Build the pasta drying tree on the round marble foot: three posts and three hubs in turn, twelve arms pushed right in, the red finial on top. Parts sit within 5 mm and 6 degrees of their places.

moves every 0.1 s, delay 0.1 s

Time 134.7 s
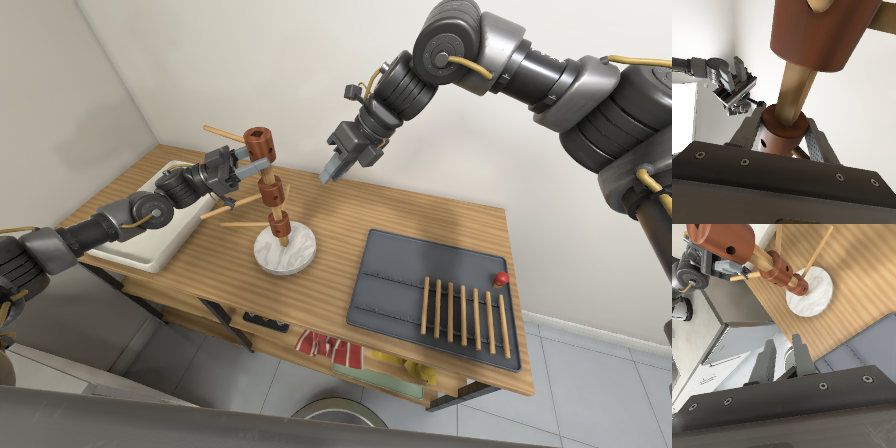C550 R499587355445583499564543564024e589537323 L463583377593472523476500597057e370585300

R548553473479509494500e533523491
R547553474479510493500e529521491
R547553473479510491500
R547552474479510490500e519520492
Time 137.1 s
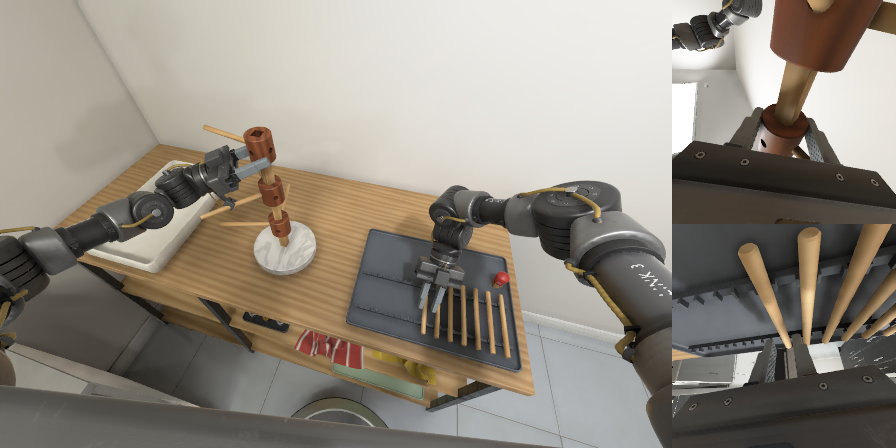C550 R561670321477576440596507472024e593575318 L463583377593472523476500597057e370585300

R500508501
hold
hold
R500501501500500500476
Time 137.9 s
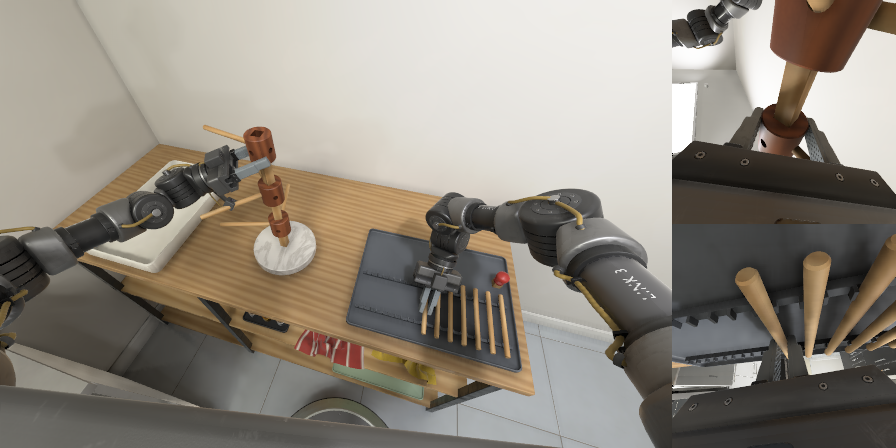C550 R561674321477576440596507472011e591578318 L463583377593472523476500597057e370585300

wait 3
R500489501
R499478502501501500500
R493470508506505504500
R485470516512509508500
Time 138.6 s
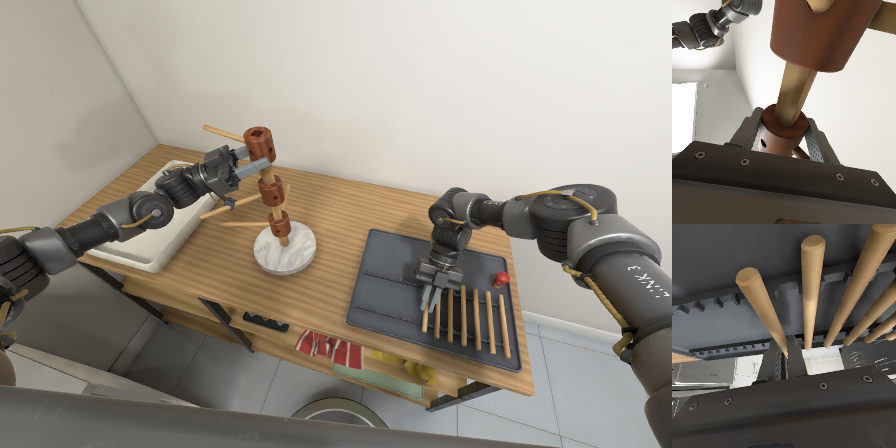C550 R561669321476577441596508472011e594575318 L463583377593472523476500597057e370585300

R474475529517513513500e548487481
R464482540521516517500e540499481
R455489547522518519500e530511480
R450494549522519520500e522523479
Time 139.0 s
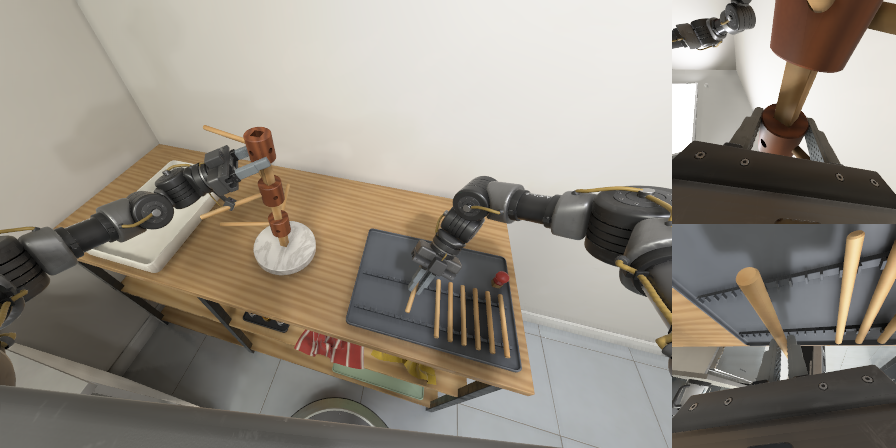C550 R550660333455582465587531461011e610571313 L462583377593472523476500597057e370585300

R448497548521520521500e514531480
R448498547520521521500
R447498546518523520500
R445497544517524520500
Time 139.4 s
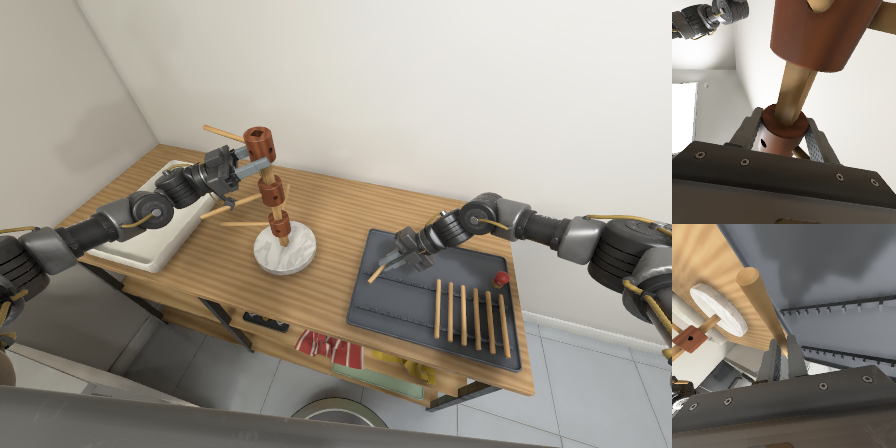C550 R533658348432574496567559455011e615580306 L463583377593472523476500597057e370585300

R444494541516526519500
R444490539515527518500
R445484536514528516500
R445479533513529514500
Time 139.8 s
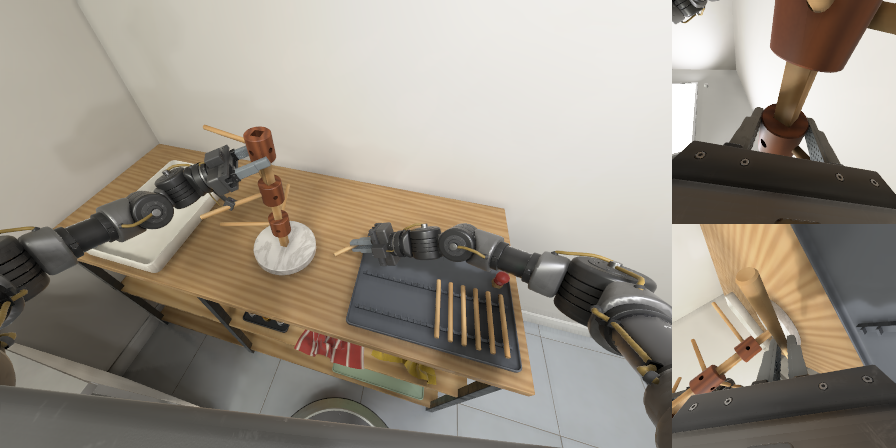C550 R513656364422553533534581453011e609598299 L463583377593472523476500597057e370585300

R444476528512529512500
R446477522511526510500
R457485513507518506500
R472494505
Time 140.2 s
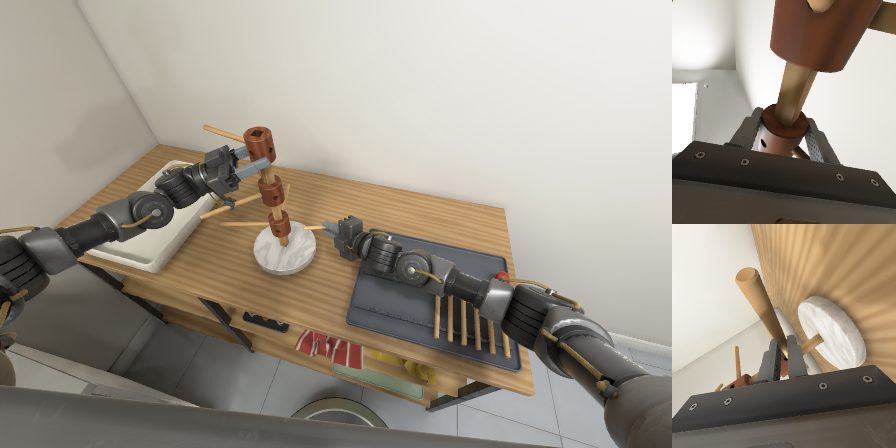C550 R492647375432532566504591460011e592614295 L463583377593472523476500597057e370585300

R486500501
R492502500
hold
hold
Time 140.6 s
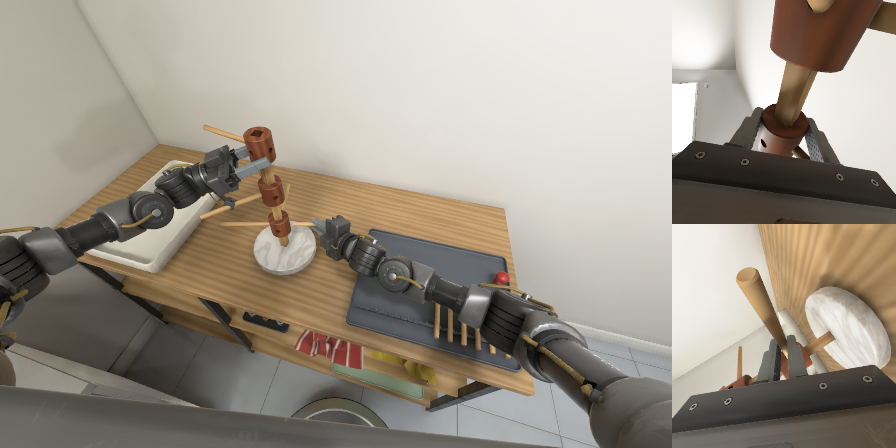C550 R485645376437529572499593462011e583617294 L463583377593472523476500597057e370585300

R498501500
hold
hold
hold
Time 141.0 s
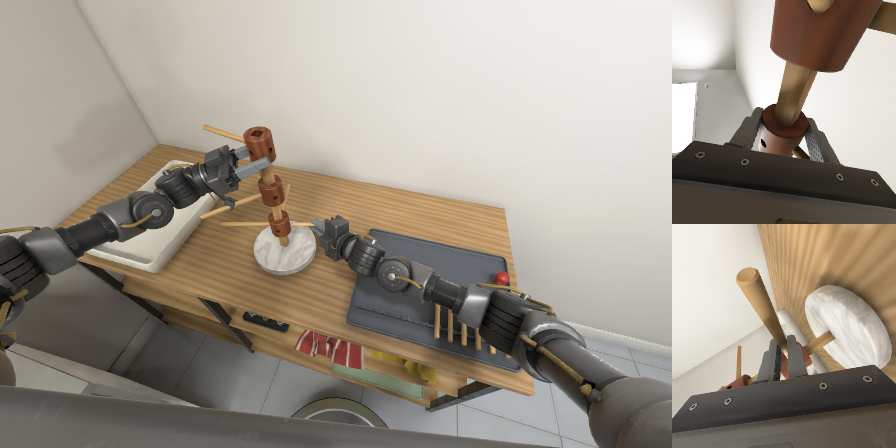C550 R484645376437529572499593462011e582617294 L463583377593472523476500597057e370585300

R498501502500500500504
R496501502
R493501502
R492501501
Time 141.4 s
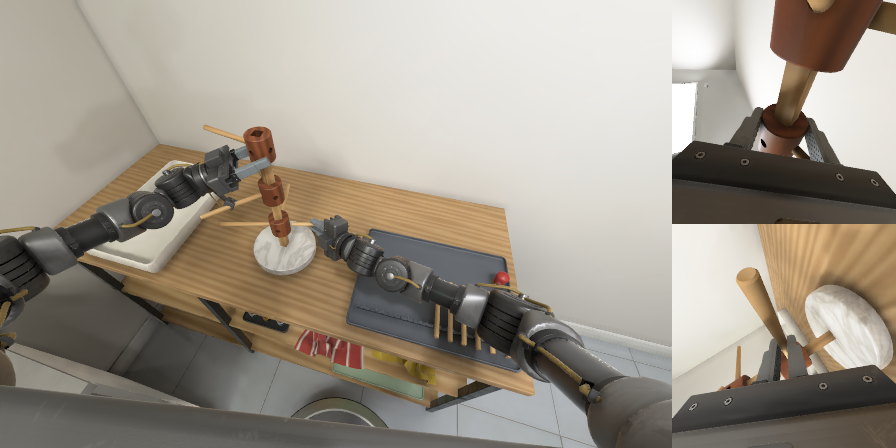C550 R483645377437529572499593462011e581617294 L463583377593472523476500597057e370585300

R489500501
R488500501
R488500501e490498504
R491501501
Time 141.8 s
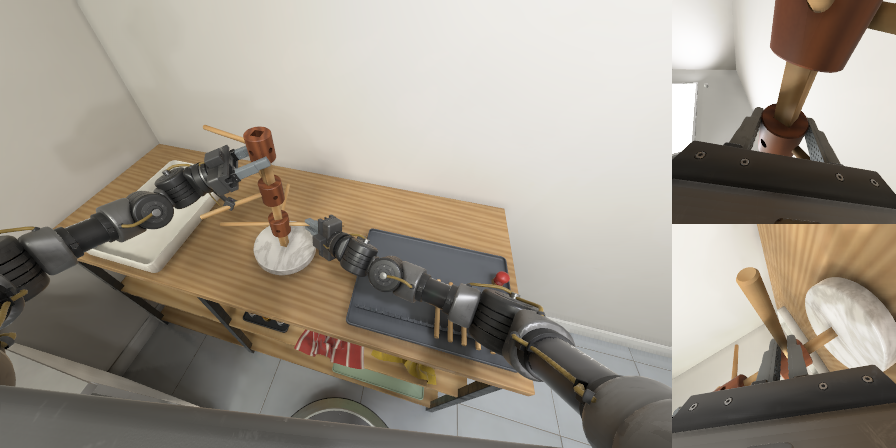C550 R479645377437529572499593462011e578618294 L463583377593472523476500597057e370585300

R494500501
R496501500
hold
R499501501
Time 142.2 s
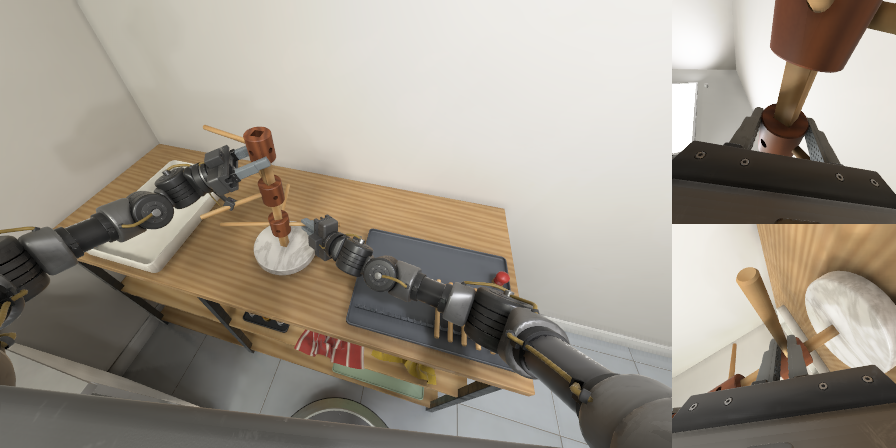C550 R477645377437529572499593462011e576617295 L463583377593472523476500597057e370585300

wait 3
R500501501500500502500
R500502501500500504513
R500502500500500504500
hold
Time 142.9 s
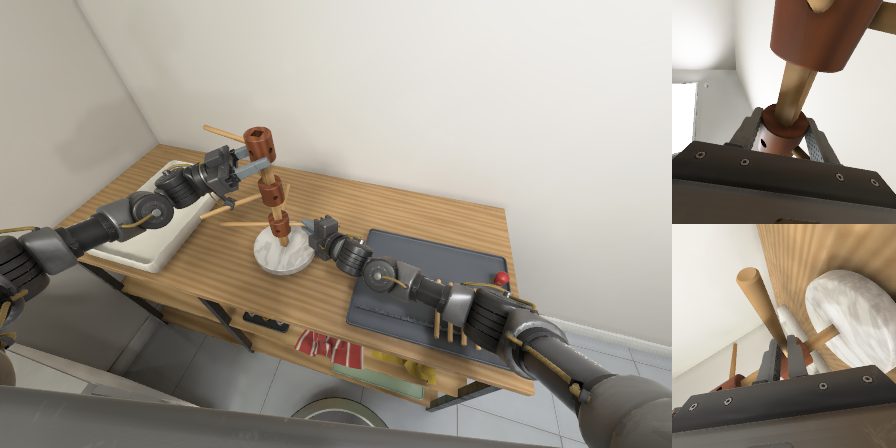C550 R477646377436528572497592462011e575618295 L463583377593472523476500597057e370585300

hold
hold
hold
R508498494 L499505501
R519496485500498499500
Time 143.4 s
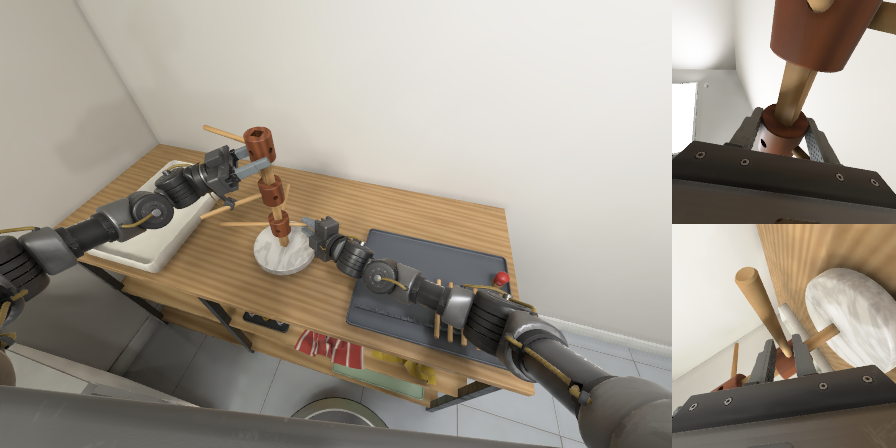C550 R477646377436526572496592462024e575618294 L463583377593472523476500597057e370585300

R536497471498490496500e554492494 L499505501499500502500
R549499459496481493500e574477498
R559504453495473489500e582463502
R560510453495469486500e574455503
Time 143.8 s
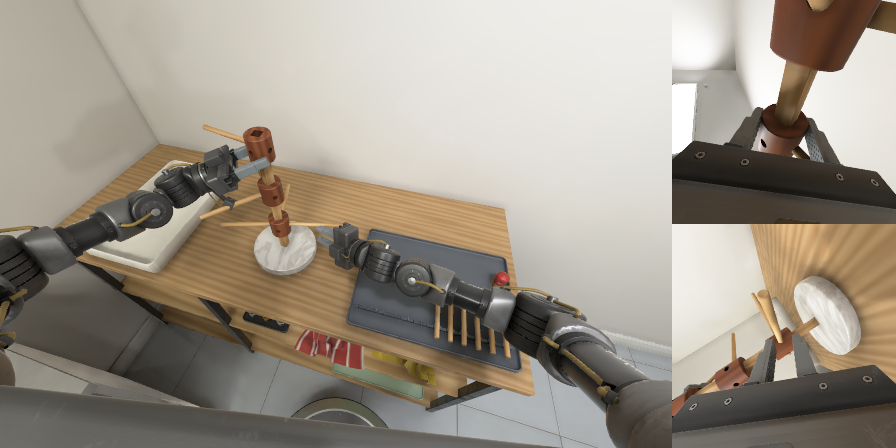C550 R489645367430531564504592460024e593616292 L462583377593472523476500597057e370585300

R562514454495468483500e563450504
R565515455494468481500
R568515457493470478500
R572515458493473476500
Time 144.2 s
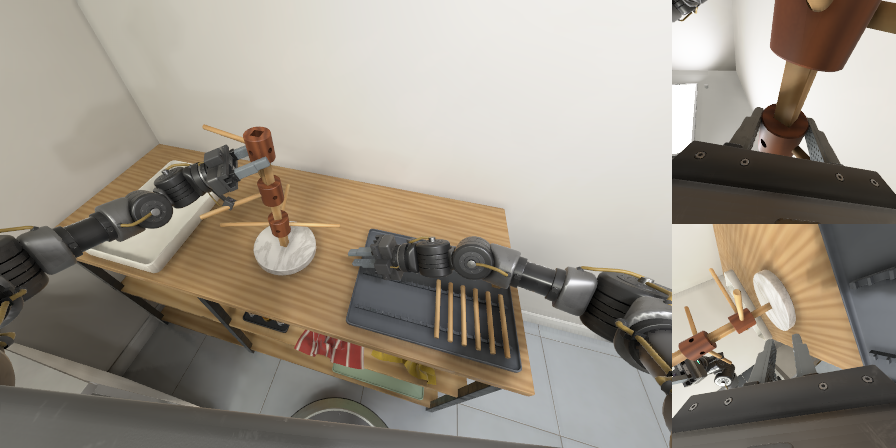C550 R511649349419549532538585463024e618599293 L462583377593473523476500597057e370585300

R574515460491477473500e525450509
R573514462489480471500
R571511465486484470500
R568511466483488470500
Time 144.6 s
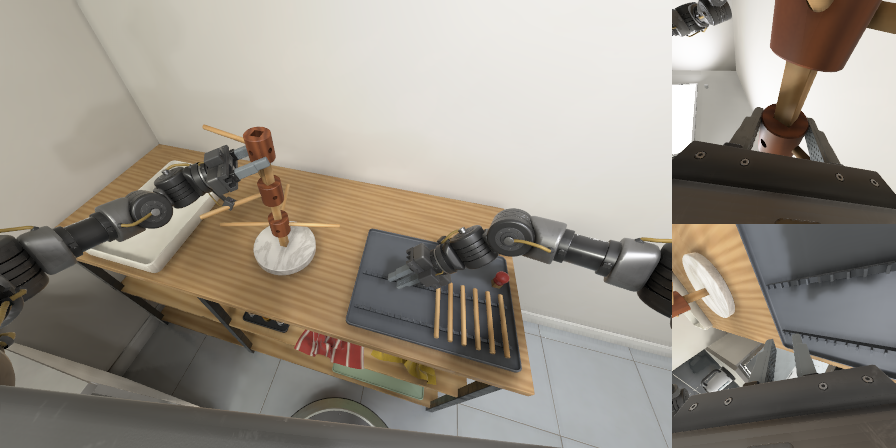C550 R538654334435576502573563473024e628581295 L462583377593473523476500597057e370585300

R563511468478491470500
R556513471476494472500e477482527
R540515479478496477500e471490527
R524517486483497484500e470495525
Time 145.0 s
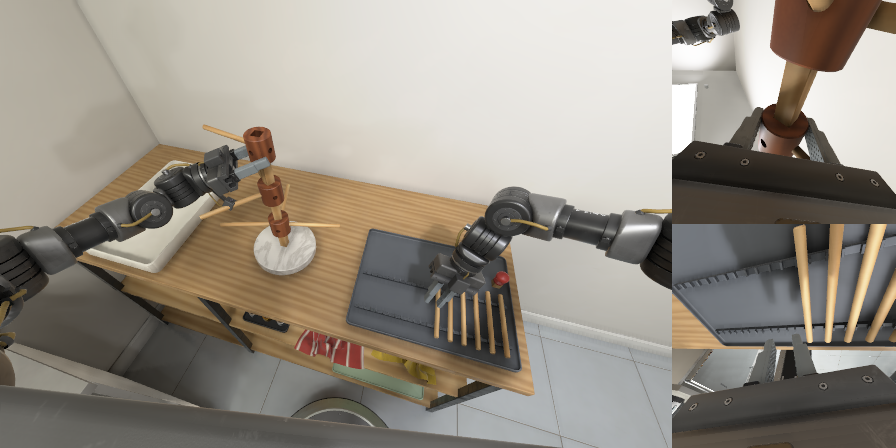C550 R562658321467591474593526473024e626571302 L462583377593473523476500597057e370585300

R511512493490498491500
hold
L500504500
hold
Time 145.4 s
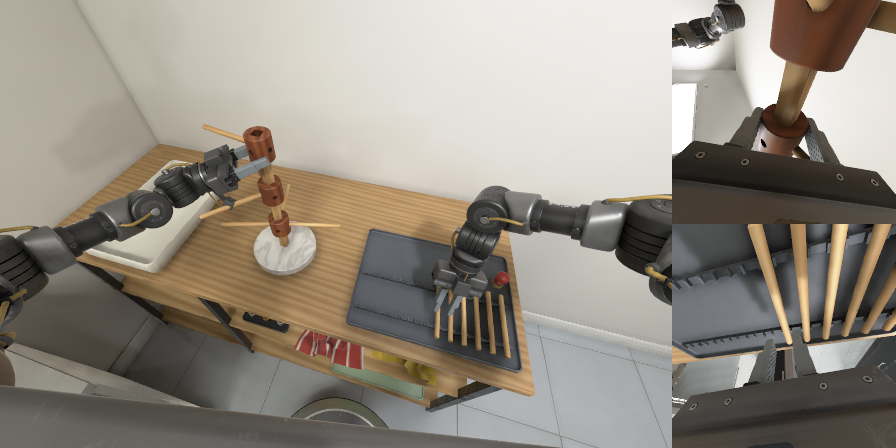C550 R569663317481590460596508472024e619570307 L462583377593472523476500597057e370584300

hold
R500513501
R500524501499500499500
R500529500
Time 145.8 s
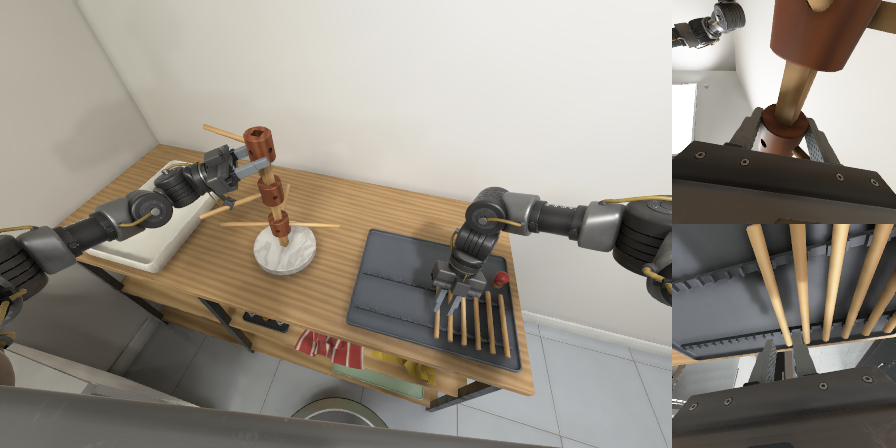C550 R569665317482590460596507472024e618570308 L462583377593473523476500597057e370584300

R500523502
R500516501
R500510501
hold
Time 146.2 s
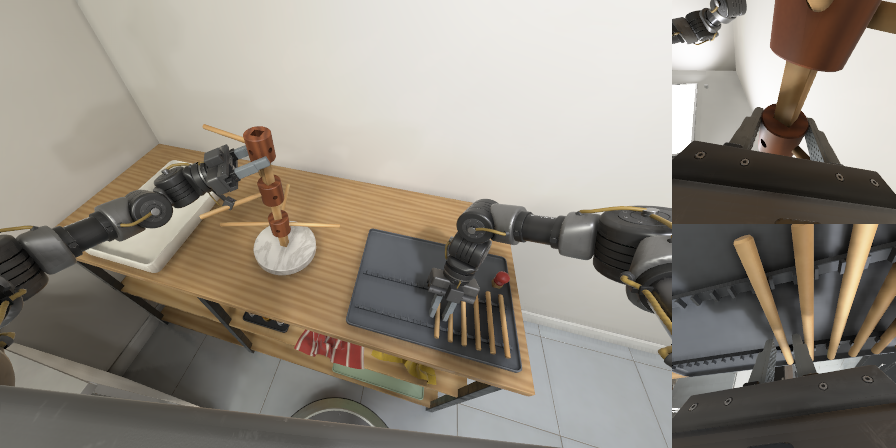C550 R569673317482589459596506472024e614576308 L462583377593473523476500597057e370584300

R500502501
hold
R500500501500500500476
hold
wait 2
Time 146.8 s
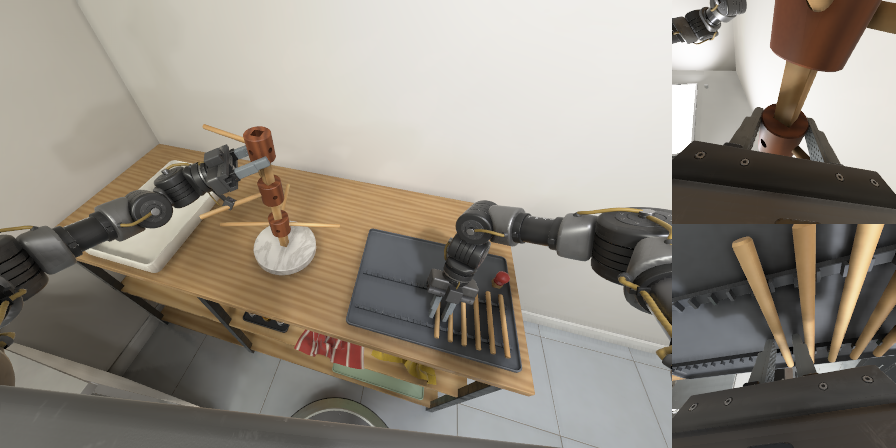C550 R569674318482590459596506472022e614577308 L462583377593473523476500597057e370584300

hold
hold
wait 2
R500490500
R498478502501500501500
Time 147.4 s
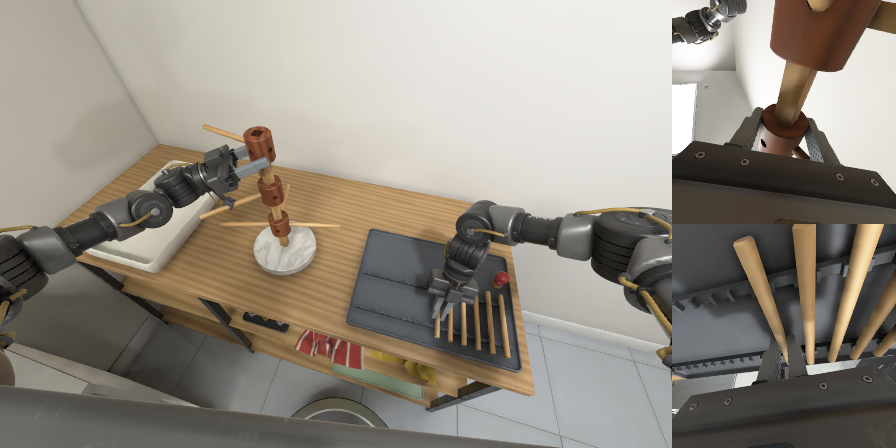C550 R569674318482590459596506472011e614577308 L462583377593473523476500597057e370584300

R489465513507503505500
R478460526512506511500e523478491
R465460541516509515500
R457466549517509516500
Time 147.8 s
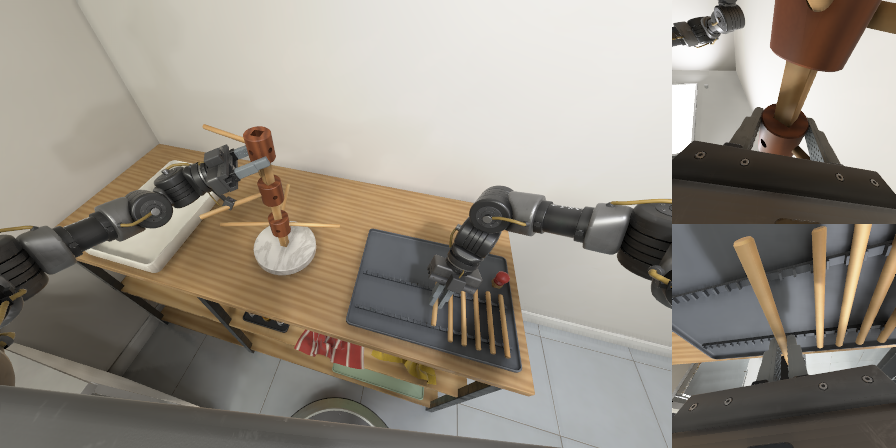C550 R566663322476591467594514470011e620571306 L462583377593473523476500597057e370584300

R451472553517509516500
R448473555517509516500
R447474554515508517500
R447473552515508517500e487506508
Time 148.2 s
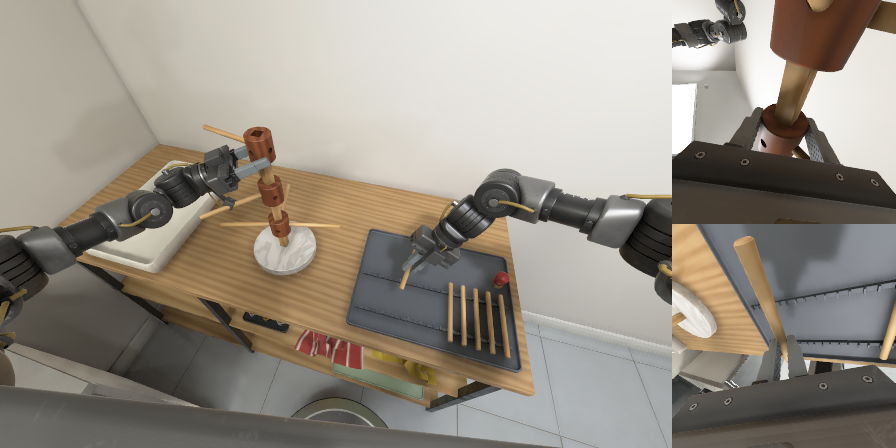C550 R546650343452588494583543465011e621569306 L462583377593473523476500597057e370584300

R446472550513509516500e483509509
R446471549513509516500e481510509
R445470548511509516500e477512510
R445468547511510517500
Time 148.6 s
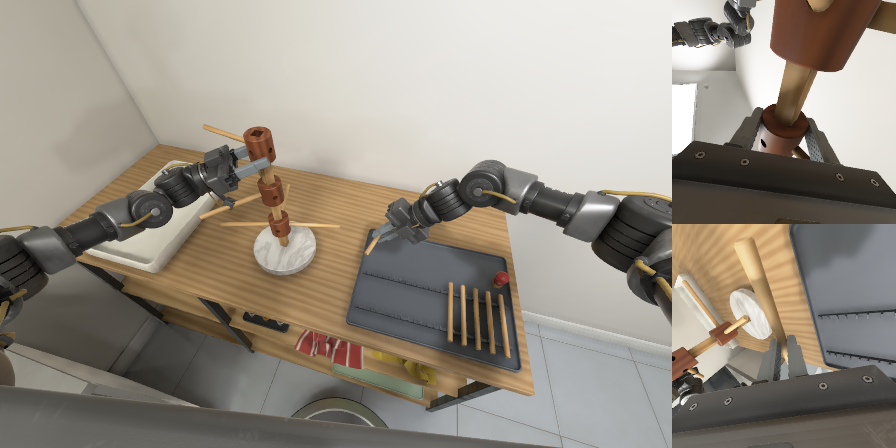C550 R526639362435575514568565466011e614572309 L462583377593473523476500597057e370585300

R445467545509511517500
R446466544508511517500
R446464543507512517500
R446464540507514518500e458532504
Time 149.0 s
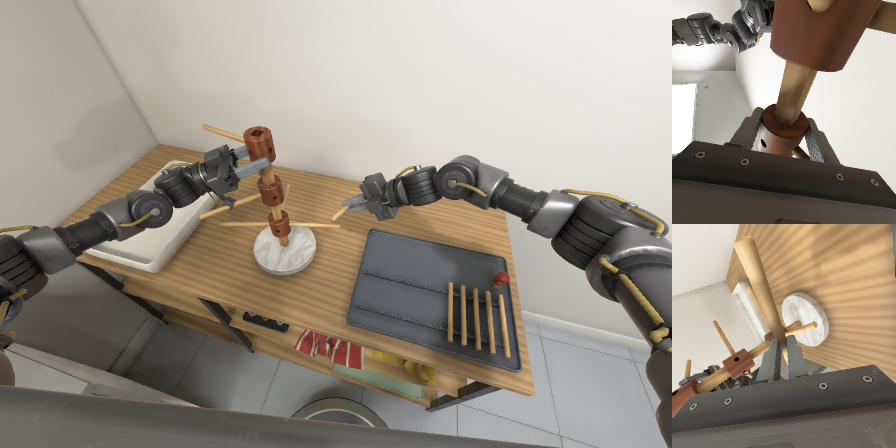C550 R505626379424557531548581467011e604577314 L462583377593473523476500597057e370584300

R444466532506516518500e454545496
R446473521504516517500e451550490
R458483508503511511500e463536491
R474494499501505505500
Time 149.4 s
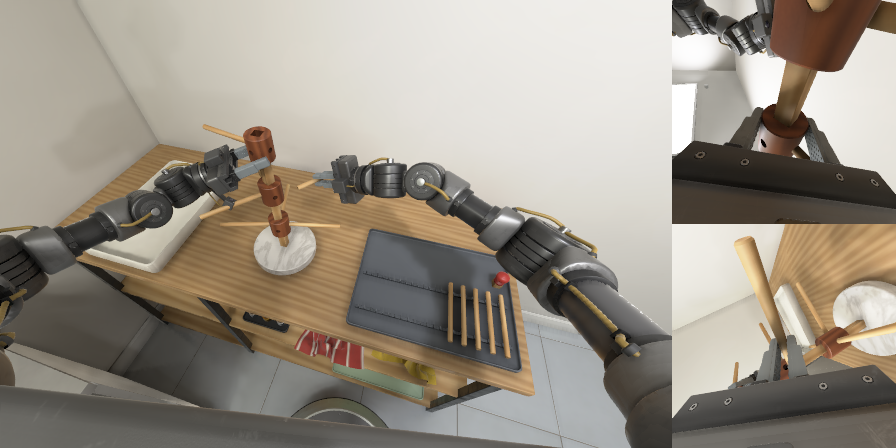C550 R487614389421539547524591466011e587590314 L462583377593473523476500597057e370584300

R487500496
R494502496
R497502498
R498501499500500500500
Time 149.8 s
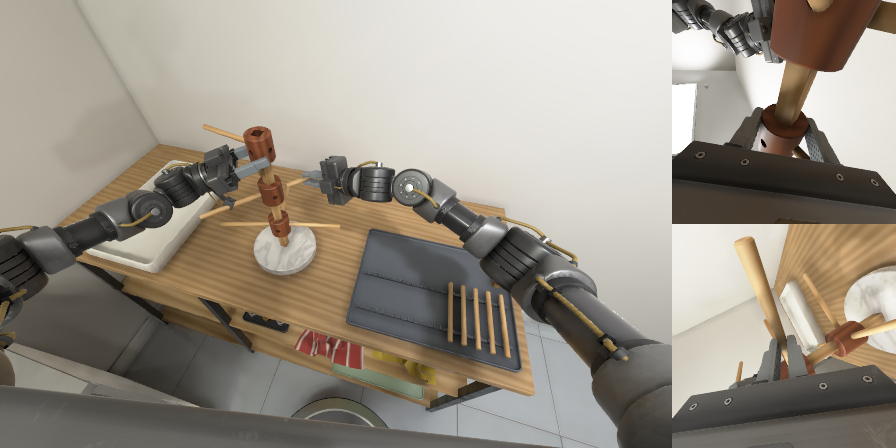C550 R480612389421535551519592466011e581595312 L462583377593473523476500597057e370584300

hold
hold
hold
R498501501500500500504
R496501501
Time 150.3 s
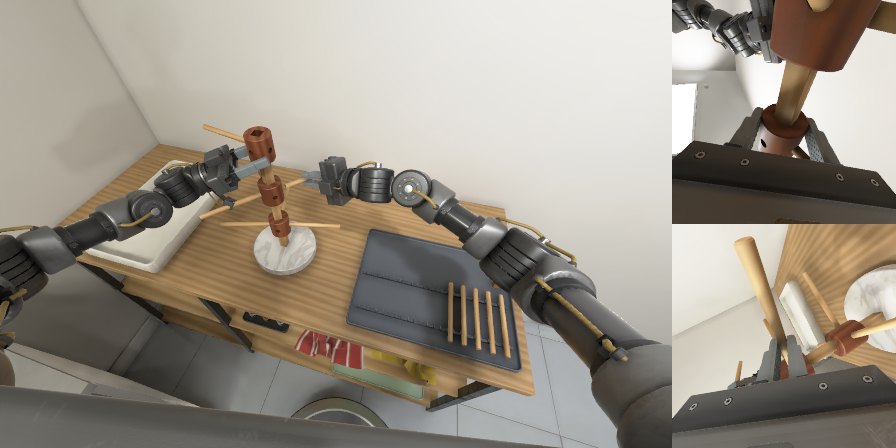C550 R480612388421535551519592466011e581595312 L462583377593473523476500597057e370584300

R493501499
R492501497
R490501495
R490500495
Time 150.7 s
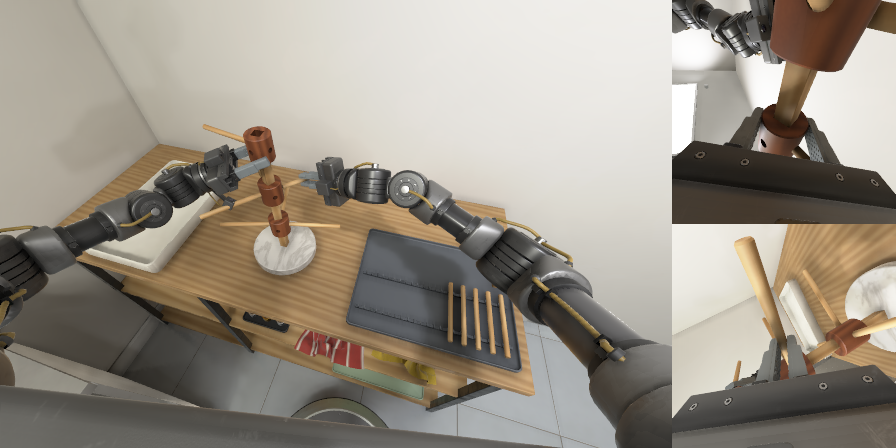C550 R477613388421535551519592466011e580596312 L462583377593473523476500597057e370584300

R490500495
R491500496
R493501498
R496501499500500501500
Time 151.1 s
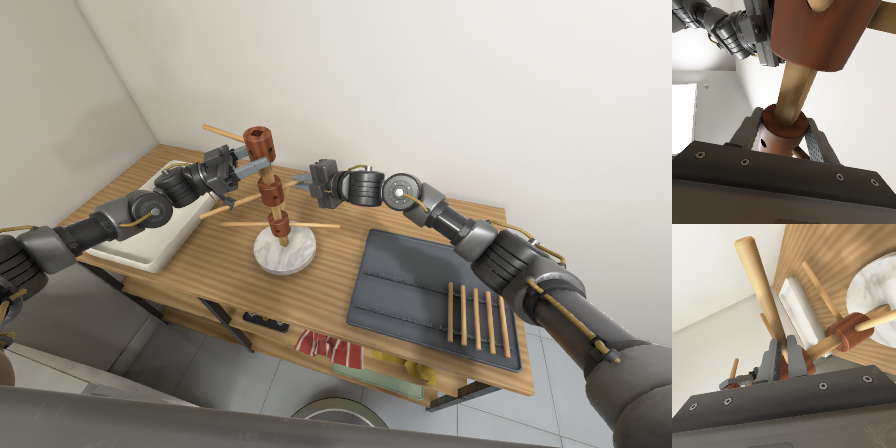C550 R474613386421535551519592466011e577597312 L462583377593473523476500597057e370584300

hold
hold
hold
hold
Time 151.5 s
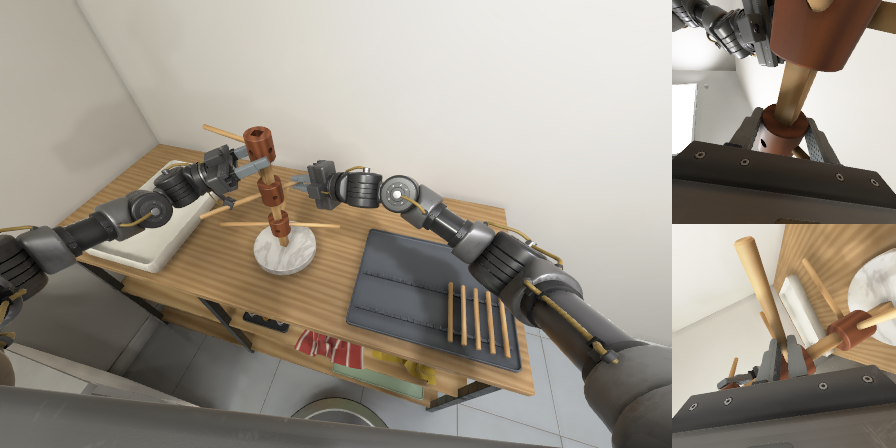C550 R473613385421534551518592466011e577597312 L462583377593473523476500597057e370584300

R499501500499500501500
R499502500498500503513
R500502500498500503500
hold
hold
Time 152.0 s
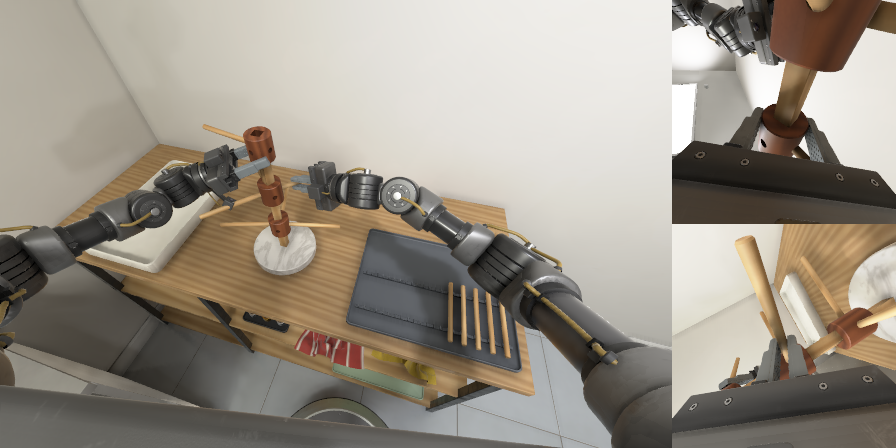C550 R473613385420533551515592465012e577598311 L462583377593473523476500597057e370584300

hold
hold
R510497497
R523495492500499499500 L500504501500500500500
R542499484498494494500
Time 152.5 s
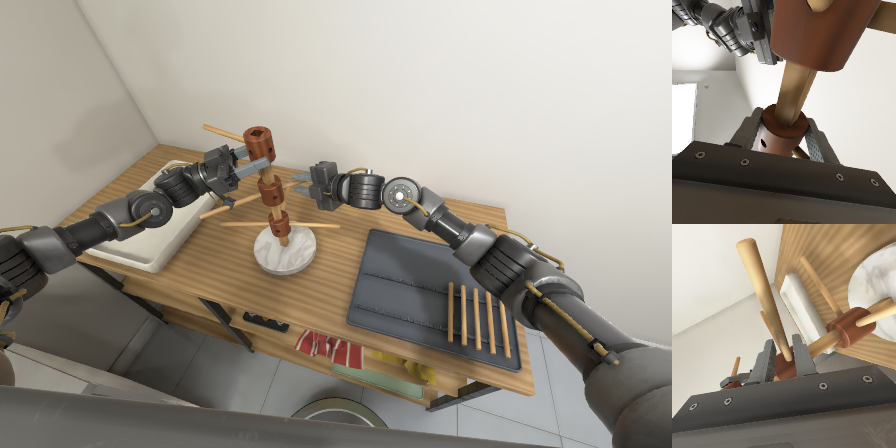C550 R475612384420533550515592464024e578599311 L462583377593472523476500597057e370584300

R557507478497487488500 L501504500
R566520474496481483500
R567532470495478480500
R565539467495478478500
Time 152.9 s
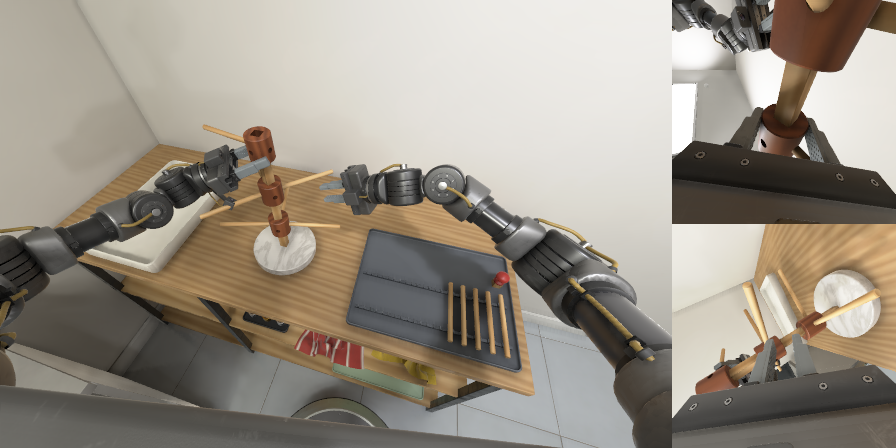C550 R496616376419547535536587466024e594594310 L462583377593472523476500597057e370585300

R564542466495479477500e533471499
R563543463495481476500
R563543460495483476500
R562541455494486476500
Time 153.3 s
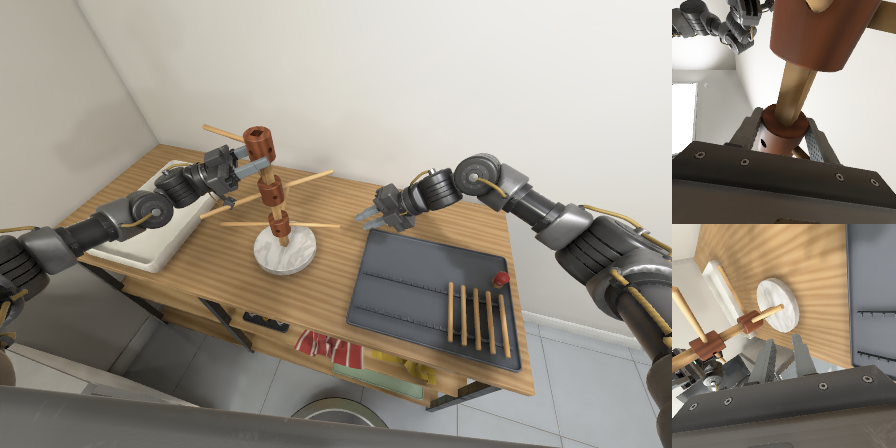C550 R520632362431571513567570475024e608584309 L462583377593472523476500597057e370585300

R561539453494489477500
R559536451493492478500
R559534449493494478500e525488487
R559531447492497480500e526484487
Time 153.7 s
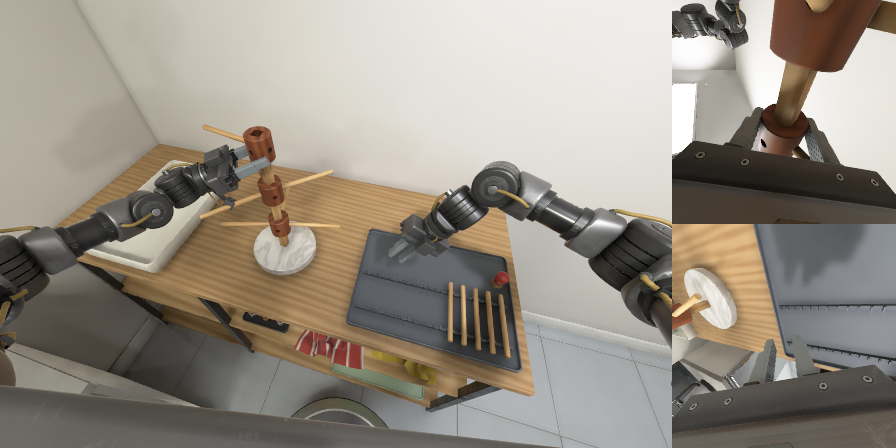C550 R543646345453588499587546480024e617581304 L462583377593472523476500597057e370585300

R559528448491500481500e526481487
R560527447490502483500e525484485
R558525450490503484500e521484487
R547523460490503486500
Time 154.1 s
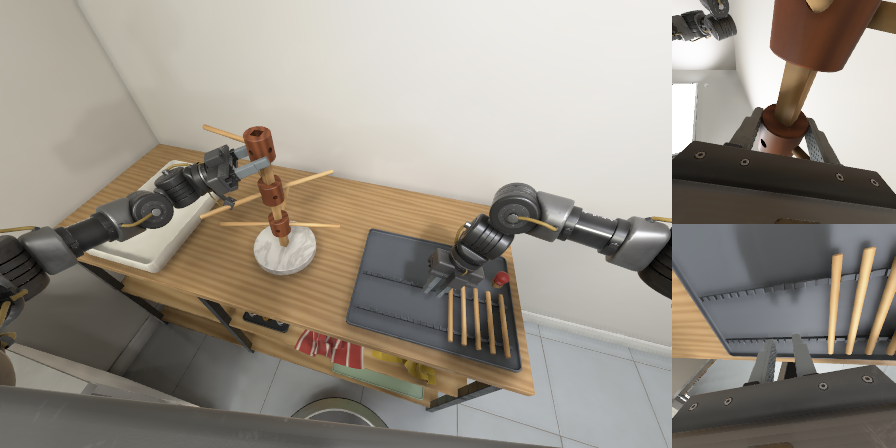C550 R562656327473596490594524477024e627574299 L462583377593472523476500597057e370585300

R534520473492502489500e503497498
R518513487495501493500e499500501
R507506496e499498502
R501501500
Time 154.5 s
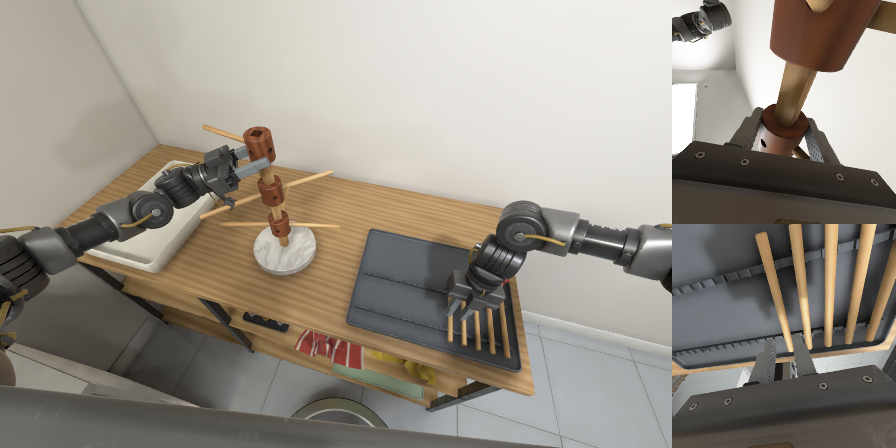C550 R577663315487597481596508473024e631572296 L462583377593472523476500597057e370585300

hold
hold
R500512501
R500523502499501500500
R500528501
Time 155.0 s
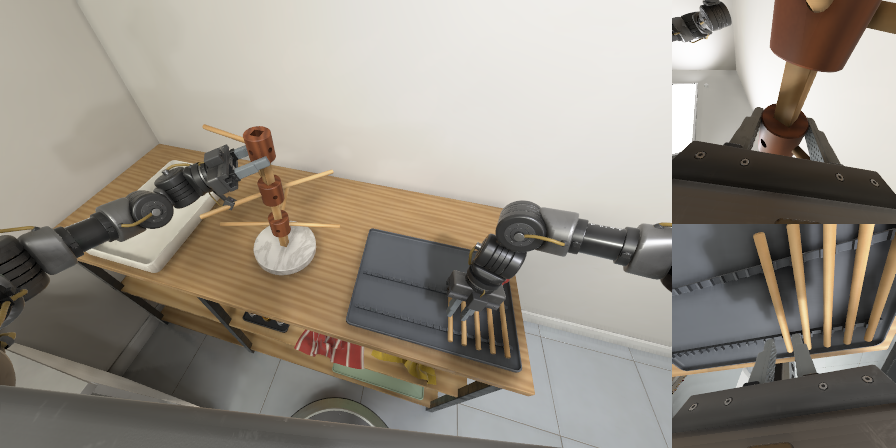C550 R577664315487597481596507473024e631572297 L462583377593472523476500597057e370585300

R500523501
R500516500
R499510500
R500504501
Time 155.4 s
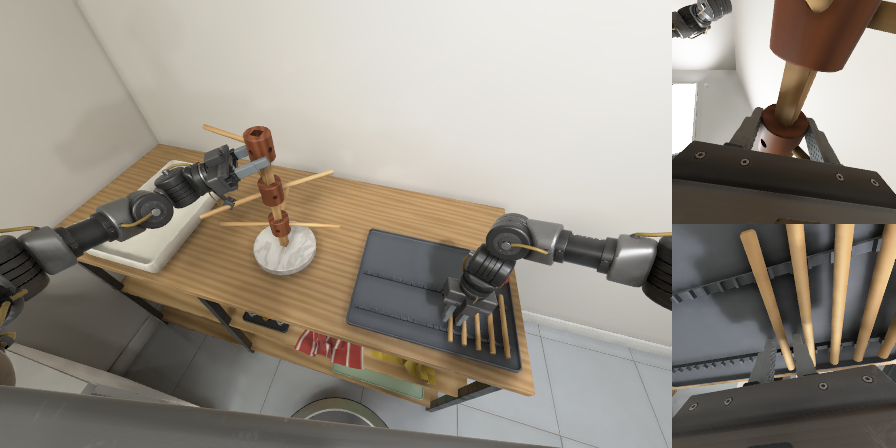C550 R577673315487597480596507472024e628578296 L462583377593472523476500597057e370585300

R500502501
hold
R500500500500500500476
hold
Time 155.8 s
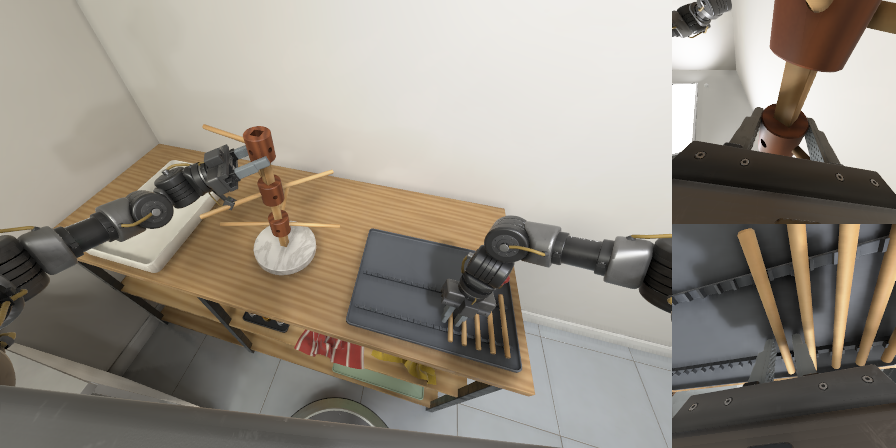C550 R577675315487597480596507472024e628579296 L462583377593472523476500597057e370585300

hold
hold
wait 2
R500489501
R498477503501500501500
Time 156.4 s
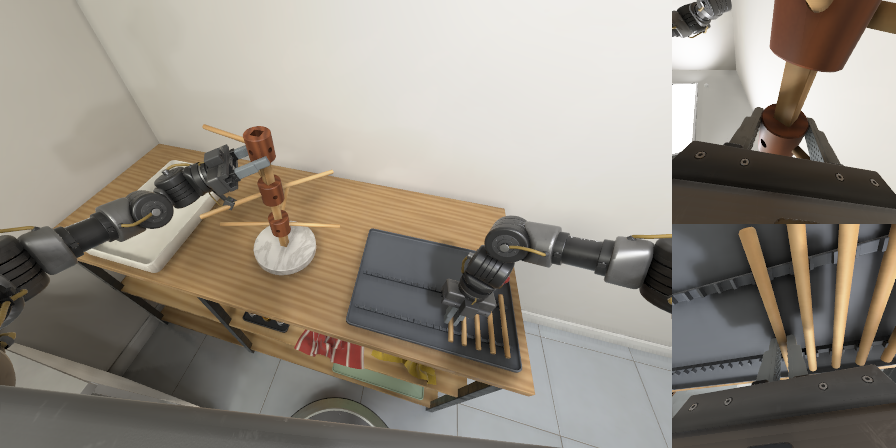C550 R577674315487597480596507472011e628579296 L462583377593472523476500597057e370585300

R488462514503500508500
R474456527506501516500
R462455540508502522500e508484498
R454459548509502523500
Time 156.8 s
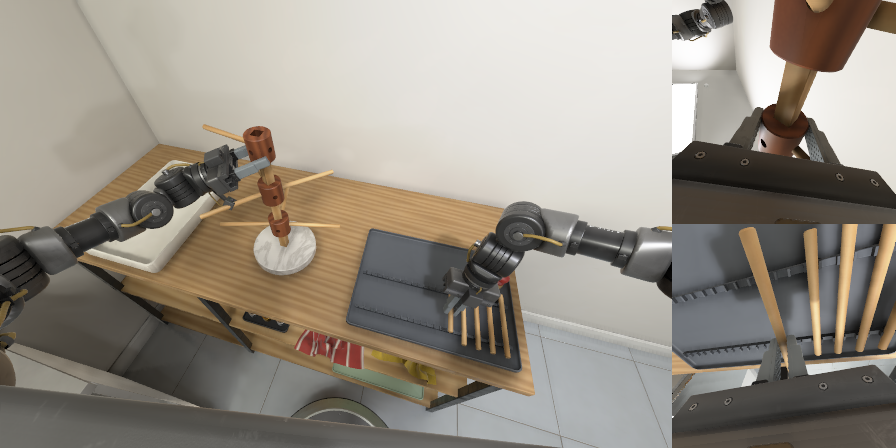C550 R573662319478596484595517472011e631573296 L462583377593472523476500597057e370585300

R451461551509502523500
R449462552509502522500
R448462550508502522500
R448462549508502521500
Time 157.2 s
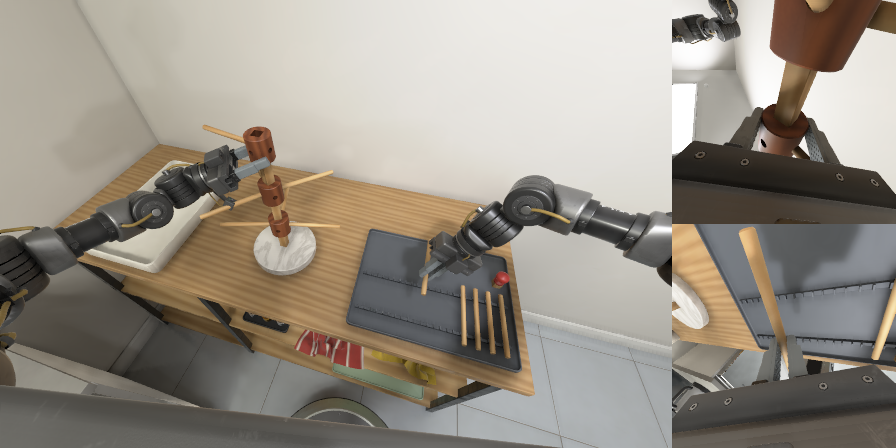C550 R555647338451587495584546473011e630571298 L462583377593472523476500597057e370585300

R448461548508502520500e480503516
R447460547508502519500e478502516
R447458546508503519500e475503518
R447458544508503519500e473506517
